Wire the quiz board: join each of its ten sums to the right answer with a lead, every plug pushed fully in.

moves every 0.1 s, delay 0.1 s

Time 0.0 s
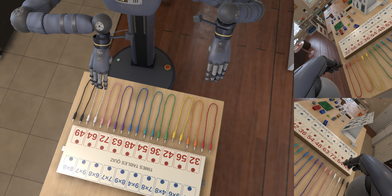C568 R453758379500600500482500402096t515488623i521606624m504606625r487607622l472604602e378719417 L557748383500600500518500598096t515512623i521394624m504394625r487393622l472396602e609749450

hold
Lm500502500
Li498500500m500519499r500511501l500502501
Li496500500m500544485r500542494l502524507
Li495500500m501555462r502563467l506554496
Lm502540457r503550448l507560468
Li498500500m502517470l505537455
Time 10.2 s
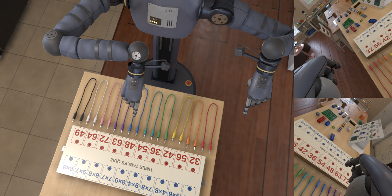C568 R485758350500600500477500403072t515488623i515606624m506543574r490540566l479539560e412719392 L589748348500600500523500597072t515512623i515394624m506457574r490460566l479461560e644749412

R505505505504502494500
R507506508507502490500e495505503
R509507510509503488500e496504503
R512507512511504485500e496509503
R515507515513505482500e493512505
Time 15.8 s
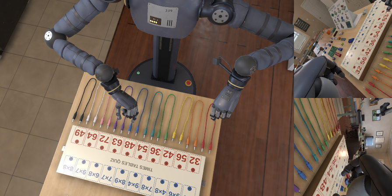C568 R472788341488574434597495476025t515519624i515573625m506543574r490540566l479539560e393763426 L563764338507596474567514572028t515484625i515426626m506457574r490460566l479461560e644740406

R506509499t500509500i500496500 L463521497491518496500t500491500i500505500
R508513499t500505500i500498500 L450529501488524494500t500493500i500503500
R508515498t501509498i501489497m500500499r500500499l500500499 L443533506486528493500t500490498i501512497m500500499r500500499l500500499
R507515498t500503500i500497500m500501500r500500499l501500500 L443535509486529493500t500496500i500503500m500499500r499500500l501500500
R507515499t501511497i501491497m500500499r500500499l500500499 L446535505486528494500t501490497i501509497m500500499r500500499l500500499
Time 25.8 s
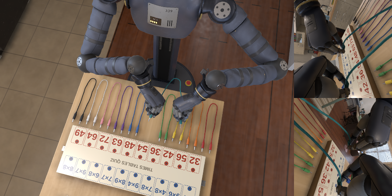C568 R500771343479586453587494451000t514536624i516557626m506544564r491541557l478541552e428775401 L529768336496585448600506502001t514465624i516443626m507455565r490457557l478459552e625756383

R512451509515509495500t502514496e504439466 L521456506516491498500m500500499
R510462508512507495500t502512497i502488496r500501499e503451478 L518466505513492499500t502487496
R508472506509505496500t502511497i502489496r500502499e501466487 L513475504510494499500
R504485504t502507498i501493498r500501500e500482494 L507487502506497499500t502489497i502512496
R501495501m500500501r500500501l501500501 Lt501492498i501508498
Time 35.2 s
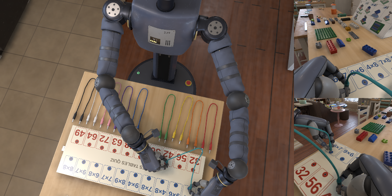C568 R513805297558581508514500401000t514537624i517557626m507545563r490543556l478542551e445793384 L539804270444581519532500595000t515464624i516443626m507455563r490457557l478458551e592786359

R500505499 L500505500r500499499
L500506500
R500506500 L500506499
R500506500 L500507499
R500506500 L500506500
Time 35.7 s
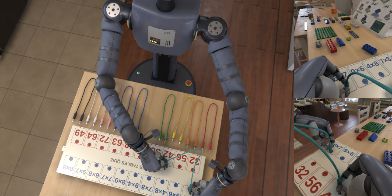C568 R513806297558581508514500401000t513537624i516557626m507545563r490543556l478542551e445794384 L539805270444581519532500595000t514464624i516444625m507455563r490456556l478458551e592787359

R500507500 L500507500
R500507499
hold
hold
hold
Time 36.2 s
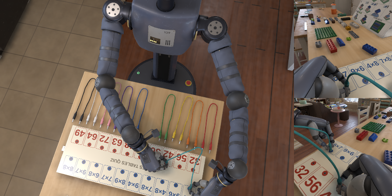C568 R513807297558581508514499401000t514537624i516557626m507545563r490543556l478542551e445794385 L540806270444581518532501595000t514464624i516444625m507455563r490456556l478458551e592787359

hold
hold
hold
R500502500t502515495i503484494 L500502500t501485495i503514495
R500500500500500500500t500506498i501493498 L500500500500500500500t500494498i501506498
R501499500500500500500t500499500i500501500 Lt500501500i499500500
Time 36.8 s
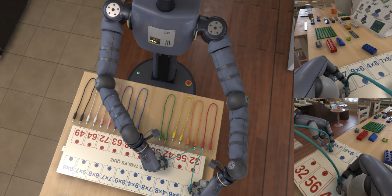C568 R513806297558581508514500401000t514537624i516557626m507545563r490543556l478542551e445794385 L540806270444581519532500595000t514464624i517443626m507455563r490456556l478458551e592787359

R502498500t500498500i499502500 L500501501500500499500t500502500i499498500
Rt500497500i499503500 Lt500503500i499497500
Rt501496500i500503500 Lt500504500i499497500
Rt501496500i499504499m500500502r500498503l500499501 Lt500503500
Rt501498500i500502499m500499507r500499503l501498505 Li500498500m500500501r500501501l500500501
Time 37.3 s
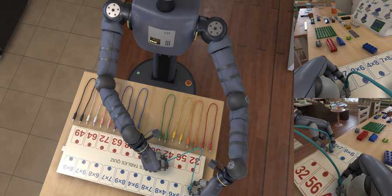C568 R513806297558581508514500401006t514532624i515561626m507545563r490543556l478542551e446794384 L540806270445581519532500595006t514469624i515439626m507455563r490456556l478458551e593787359

Rm500500505r500498507l500499504 Lt501500500m500501505r500502503l501502503
Rm500500503l500499503 Lm500501504r500504505l500501503
Rt501500500m500498504r500500503l500500502 L499499500m499501507r500502506l501502505
Rm500498504r500500502 Lm499500504r500501504l500500503
Rr500500502l501500502 Lm500499504l500500503
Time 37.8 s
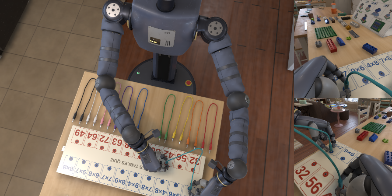C568 R513806297558581508514500401007t515531624i515563625m507543571r490541563l478540556e446794384 L540806270444581519532500595007t515469624i516438626m506457569r490460562l478460556e593787359

Rm499501502 Lm500500502r500500502l500500502
Rr500499501l500500502 Lm500500502r500500502
Lm500500502r500500502
Rt500504500i500496500m500501501 Lt500495500i500506500m500500502r500500502l501501501
Rl501499501 L499500500
Rt500504500i500496500 Lt500495500i501507499
Rt500504500i501495500 Lt500499500i500504499
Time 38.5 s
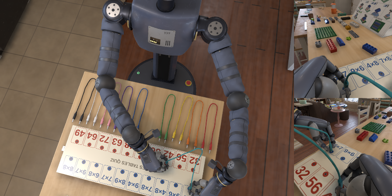C568 R513806297558581508514500401004t515533624i516560625m506543574r490540566l478539559e446794384 L539806270444581519532500595002t515466624i516441626m506456574r490460566l479461559e593787359

Rt500499500 Lt501488496i502514495m500500499r500499499l500500499
Rt501510497i502490497m500500499r500501499l500501499 L500500501t503477490i505524489m500500497r500500497l500500498
Rt502521492i503480491m500500497r500500497l500500498 Lt504470486i506531484l501500497
Rt504531486i505473485l500500497 Lm500500497r500500497
R500502501m500500497r500500497l501500497 L500501501m500500497r500500497l501499497
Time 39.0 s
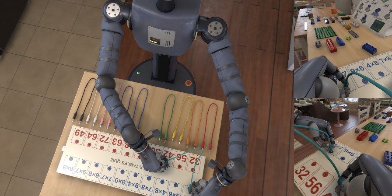C568 R513806297558581508514500401000t515535624i516557625m506544573r490540565l479539559e446794384 L539806271444581519532500595000t515464624i516444626m506456572r490460564l479461557e593787359

R499505501t504530486i506473486m500500497r500500497 L500504501m500500497r500500497
R499507500m500500497r500500497l501501498 L500507500m500500497r500500497l500500498
R499510500m500500497r500500497l500500498 L500510500m500500497r500500497l500500498
R500513500 L500513500
R499515499m500500497r499501497l500500498 L500515500m500500497r500499498l500499498
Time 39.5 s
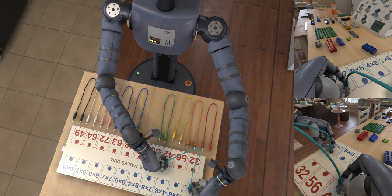C568 R513807297559581507514498401000t516537624i516557625m506544568r491540560l479540555e446795385 L539806271444581518532501595000t515463624i517443626m506456567r491460560l479461554e593788359

R499517499502500501500 L500517500
R500517499m500500497l500501498 L500519500
R500515500 L500519500m500499498r499499499l500499499
Rt502528487m500501498r500501499l500501499 L499515499502501499500
R500511499 L499511500
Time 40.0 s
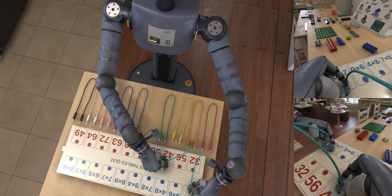C568 R513808297559580507514498401000t516537623i516557625m506544564r490541557l479540552e446796385 L539808271443581517532502595000t516463623i517443626m506456564r490459557l479459552e593789360

R500504499 L499503500r500499499l500499500
R500500499m500500499r500502499l500501499e498495498 L499500499
L499500500
hold
R500501500
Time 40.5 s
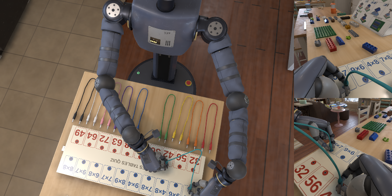C568 R513808297559581508514500401000t515537623i516557625m506545563r490543556l478542551e445795385 L539808271444581519532500595000t515463623i517443626m506455563r490458556l478458551e592788359

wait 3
Rt502515494i503485494 Lt502485495i502517494
Rt500499500i500499500 Lt500501500i500501500
Rt500499500i500501500 Lt500502500i500499500
Rt500498500i499503500 Lt500503500i500498500
Rt500497500i499503500 Lt500503500i500497499
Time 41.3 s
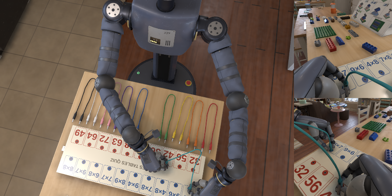C568 R513808297558581508514500401002t515535624i516559625m506545563r490543556l478542551e445794385 L539807271444581519532500595002t514465624i516441626m507455563r490458556l478458551e592788359

Ri500503500 Lt501505500i500495499m500500502r500501502l500501501
Rt500497500i500502500m500500501 Lt501503500m500503504r500501504l501502505
Rm500500502r500499502l500499501 Li499497500m500500505l500501503
R499497500m500499507r500498506l501498505 L502496500t500500501m500502505r500501506l501502503
R497492500t500499501i500501500m500499504r500498505l500498504 L504491499i499500500m500500507l501502503
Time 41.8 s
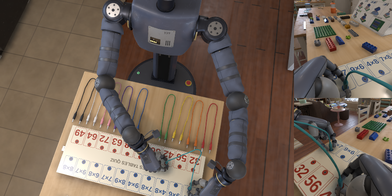C568 R513808297558581508514500401008t515531624i516562625m506545564r490543556l478542551e445795385 L539808271444581519532500595008t515470624i516436625m507457566r490459560l478460555e592788359

R494486501m500499507r500497504l501499506 L507484500i500501500r500501505
R493481502499499501500m500500505r500498503 L509477503499501499500m500499504r500500502l500500502e509489500
R494477504496496505500m500500505r500499503l501500504 L510473509495505497500r500500501e514490502
R496473507492492509500i499500500 L510471516489510494500l500500501e519494506
R500471513488488513500r500500502 L510472524483515492500r500500501l500500501
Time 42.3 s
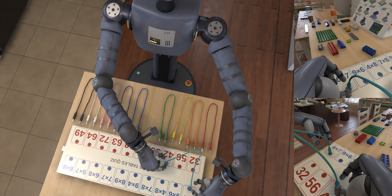C568 R511800298556583508517498401009t515530625i516564625m507544573r490539563l479539558e443791384 L543798272447583518535502594008t515470625i515436626m507457574r490460565l479461558e596784359

R505472520484484516500r500501501 L510476533479519490500l500500501
R511476526481482519500r500501501 L508481540476523487500
R516484531479480522500r500501501 L505487546473525485500
R520493534477478523500 L503495549471527485500
R522503535477477524500 L502502550470529485500
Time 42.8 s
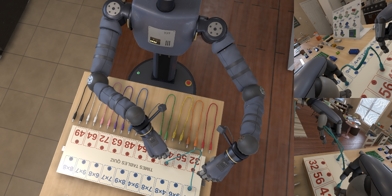C568 R513787309526596491549479415009t515530625i515564625m507544574r490540566l479540560e438784383 L549787290469595496569525568008t515470625i515436626m507457574r490460566l478461559e612786368

R522512532477477524500 L501509548470529484500
R521518528478478523500e495499501 L500516546471528484500
R518523523479479521500 L499522541473526486500
R514526518481481520500 L499526534475524487500
R511527513484484517500 L498528525479521489500
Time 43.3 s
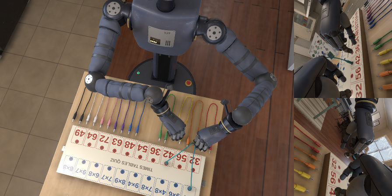C568 R524794323495588453587481454009t515530625i515564625m507544574r490540566l479540560e436784383 L550793313484587454597522508008t515470625i515436625m507457574r490460566l478461559e629791386

R508525508487487513500 L498529517483516491500e513499521
R505521504491491509500 L499526510489511494500
R503517502496495504500 L499520505495506497500
R501511501499498501500 L499513502498502499500
R500505500
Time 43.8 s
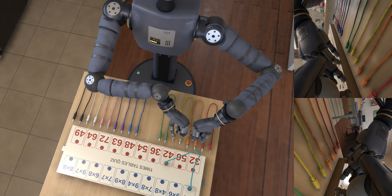C568 R528806327488574434597494477009t515530625i515564625m507544574r490540566l479540560e435787384 L549806321481574436597506478008t515470625i515436625m507457574r490460566l478461559e636791397

hold
hold
L500500500
hold
hold
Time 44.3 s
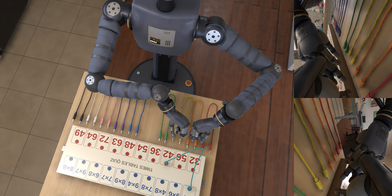C568 R528807327489574434597495477009t515530625i515564625m507544574r490540566l479540560e435788385 L549807322481574435597505478008t515470625i515436625m507457574r490460566l478461559e636791397

hold
hold
hold
hold
L500509501494500501500
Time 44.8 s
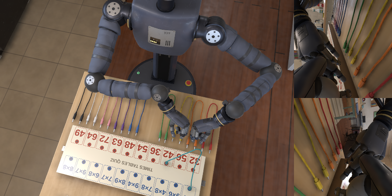C568 R528807327489574434597494477009t515530625i515564625m507544574r490540566l479540560e435788385 L549807321481574436597505478008t515470625i515436626m507457574r490460566l478461559e636791397

L500518502489500502500
L501521503487501503500
L501520502487501503500
L500517501491500502500
L499513501495500501500
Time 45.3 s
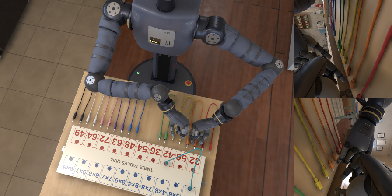C568 R528807327489574434597494477009t515530625i515564625m507544574r490540566l479540560e435788385 L549815322478561424597505476008t515470625i515436626m507457574r490460566l478461559e639792405

L500508501
L500504500
L500503500t502501500
hold
hold
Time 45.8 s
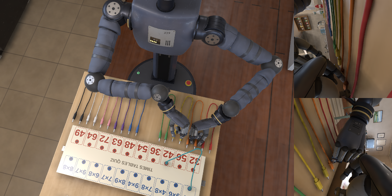C568 R528807327489574434597494477009t515530625i515564625m507544574r490540566l479540560e435788385 L549819322478557421597505476008t513469624i515436625m507457574r490460566l478461559e640794407

Lt504502500
hold
Lt503496500i501505500
Lt502496500
Li501506500
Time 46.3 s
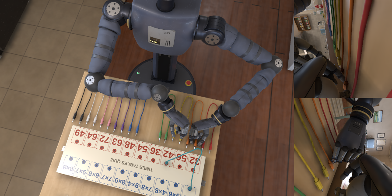C568 R528807327489574434597494477009t515530625i515564625m507544574r490540566l479540560e435788385 L549819322477557421597505476008t513470624i515437626m507457574r490460566l478461559e640794407

Lt502496500i501507499
Lt502496500i501508499
Li501508499
Lt502499500i501504499
Lt502494498i501508497m500500499r500500499
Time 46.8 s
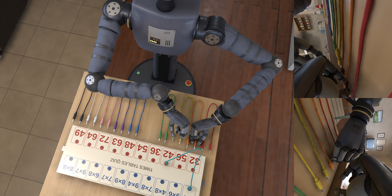C568 R528807327489574434597494477009t515530625i515564625m507544574r490540566l479540560e435788385 L549818322477557421597505476002t514466624i516441627m507457574r490460566l478461559e640794407

Lt502489496i502512495m500500497r500500497l501499498
Lt503487496i503515495
L502499499m500500497r500500497l501499497
L504494499t502489497m500500497r500500497
R506501498499500501500 L512490497m500500497r500500497l500500498
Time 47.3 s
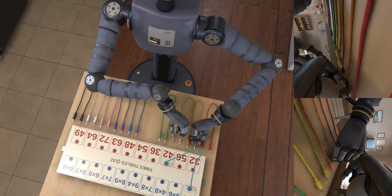C568 R528807327489574434597494477009t515530625i515564625m507544574r490540566l479540560e435788385 L549818322477557421597505476000t515464624i516442626m507456571r490460563l479460557e640793407

R517502497497501501500 L523487495t501492498i501509497m500500497r500500497l500500498
R527506496496501501500 L530489493t501495499i500506498m500500497r500500497l500500498
R532511494496500501500 L531493493m500500497r500499498l500499498
R526511494496500501500 L522497494t501494498m500499498
R512506497 L510499497i500505498r499498499
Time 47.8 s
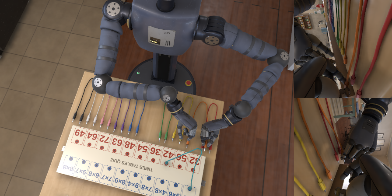C568 R538809325487571431597495477009t515530625i515564625m507544574r490540566l479540560e445790383 L561813319477557421597505476001t514466625i516443626m507456566r490460559l479460553e644784411

hold
R498499501
hold
hold
hold
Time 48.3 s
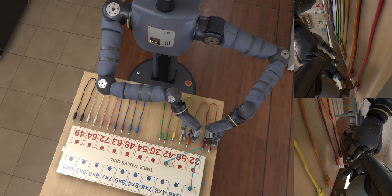C568 R541811324486569429597495476009t515530625i515564625m507544574r490540566l479540560e448791383 L564813318478557421597505476001t514465624i516443626m507455565r490458558l479459553e645784412

hold
R500505501496502501500e500497499
R500511501493504502500e501494498
R501513501491505502500e502496498
R501513501491505502500e505503500
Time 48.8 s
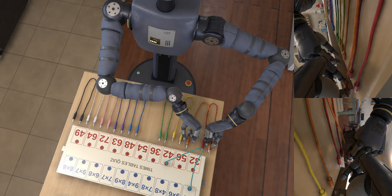C568 R541813324483565426596495474009t515530625i515564625m507544574r490540566l479540560e448789382 L564813318478557421597505476001t514465624i516443626m507455565r490458558l479459553e645783412

R500512501494503502500
R500511501497501501500
R499508501
R499505500
hold
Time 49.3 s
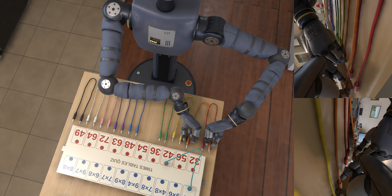C568 R541818324478557421595495470008t513530624i515564625m507544574r490540566l479540560e449792383 L564813318478557421597505476001t514465624i516443626m507455565r490458558l479459553e645784412

Rt503499500
Rt504499500
hold
Rt505499500
Rt504504500i501496500
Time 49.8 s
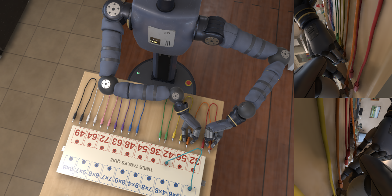C568 R541819324478557421595495470008t513530624i515564625m507544574r490540566l479540560e450792383 L564813318478557421597505476001t514465624i516443626m507455565r490458558l479459553e645784412

Rt503504500i501495500
Ri501494500
Rt502505500i501493499
Ri501492499
Rt502504500i501492499
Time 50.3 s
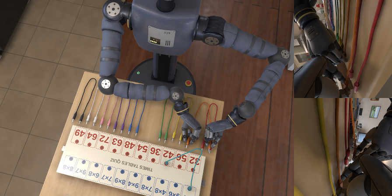C568 R541819324478557421595494470004t513534624i515561626m507544574r490540566l479540560e449792383 L564813318478557421597505476001t514465624i516443626m507455565r490458558l479459553e645784412

R499503500t502501500i501492499
Rt502504499i501493498
Rt502509497i502489496m500500498r500500497l500500498 Lt499495498i501507498m500500501
Rt503514495i503485494m500500497
R499502500m500500497r500500497l501500497 L499499500
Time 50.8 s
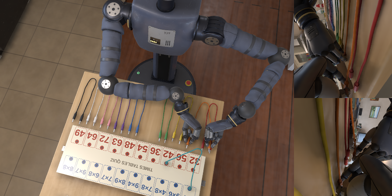C568 R541818324478557421595494470000t514536624i516558626m507544573r490540565l479540559e449792383 L564813318478557421597505476001t514465624i516443626m507455565r490458558l479459553e645784412

R498497499501501500500t502512496i503484494m500500497r500500497 L499495500
R498490499502502499500m500500497l501500498 L500490499502499501500t501494499i501506498
R498481497504504495500t502510497i502487495m500500497r500500497l500500498 L499485498506497502500
R497474496507507490500t501506498i501491497m500500497r500500497l500500498e499484495 L498480497511494504500
R494470492509510486500t501506499i501492498m500500497l500500498e497473492 L497476495516491505500
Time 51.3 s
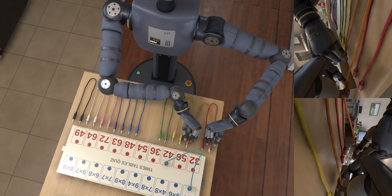C568 R540814324478560423594492467000t514536624i516557626m507544568r491540561l479540555e450791382 L563809318478560423597507478001t513466624i516443626m507455566r490458558l479459553e645781410

R491467487512513482500i501493498r499501499l500501498e495469492 L496474493520488507500
R488467481515516478500e494467493 L493472489524486509500
R484467476516518476500r499502500e494477496 L491472486527485510500
R480470471517520474500 L489472481529484510500
R477474468518521472500 L487474477531483510500
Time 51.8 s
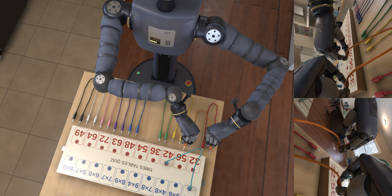C568 R535798316486583445575472440001t514535625i517557626m507544565r490541559l479541553e447776379 L561796314483584448597524507001t513465624i516443626m507455566r490458558l479459553e639783397

R474479465518521472500 L485478474532482511500
R472484463518521472500 L483483472531482511500t502493498
R472490462518521472500e498493499 L482491470530482510500
R472495463518520473500e497489499 L483498470530483510500t502492498i501507498m500500499
R472500464516519475500t502509497i501491497e499491499 L485506472528484510500t502491497i501508497r500499499
